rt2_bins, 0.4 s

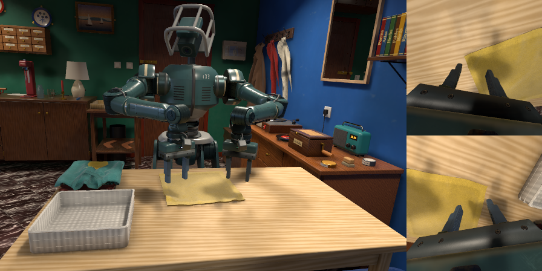R 558 -98 885, 3 0 -100, 48 -88 1, 55. L 557 113 884, 1 0 -100, -47 -89 -1, 55. Base. Camera 1381 -162 1229, -96 17 -23, 16 99 5

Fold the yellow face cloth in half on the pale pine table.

0 133 129 108 127 131 138 133 128 125 108 128 130 120 135 128 128 128
